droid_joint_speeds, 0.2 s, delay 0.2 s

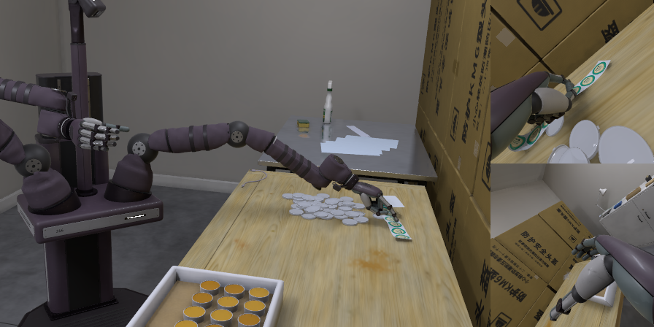R joints -81 -28 -41 139 43 -38 7, 498 -47 395, 55 83 -9, 83 -54 14, 114, tips 15 -24 137, 21 109 141, 4 109 141, -13 110 136, -28 111 118. L joints 50 57 -12 50 -102 -15 91, 621 857 8, 26 19 -94, -76 -56 -33, 0, tips 34 -89 105, 29 -116 141, 5 -31 67, -8 -30 61, -21 -30 56. Torso joints 394. Camera 1867 -540 727, -80 53 -28, 54 84 4

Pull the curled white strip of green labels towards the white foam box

[0.00, 0.00, 0.00, 0.00, 0.00, 0.00, 0.00, 0.00, 0.000, 0.000, 0.000, 0.000, 0.000, 0.000, 0.000, 0.000, 0.000, 0.000, 0.000, 0.000, 0.000, 0.000, 0.000, 0.05, 0.06, 0.01, -0.01, 0.05, 0.03, -0.04, 1.00, 0.000, 0.000, 0.000, 0.000, 0.000, 0.000, 0.000, 0.000, 0.000, 0.000, 0.000, 0.000, 0.000, 0.000, 0.000, 0.000]
